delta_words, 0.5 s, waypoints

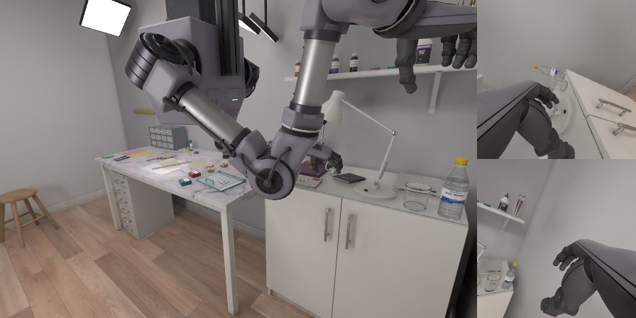R 336 -14 427, 45 83 33, 86 -50 8, 62, tips 15 8 124, 24 85 125, 5 85 125, -14 85 122, -36 86 109. L 366 345 941, 44 86 27, -79 22 57, 80, tips 15 0 125, 25 -94 126, 5 -94 125, -15 -95 122, -37 -90 109. Base. Camera 1270, -1 28 96, 100 5 0

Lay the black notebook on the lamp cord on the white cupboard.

R right 0 tipaway 0 close 1t500500500i500500500m500500500l500500500 L left 5 up 3 away 1 tipaway 0 open 1t500500500i500500500m500500500r500500500l499496498 B500500500
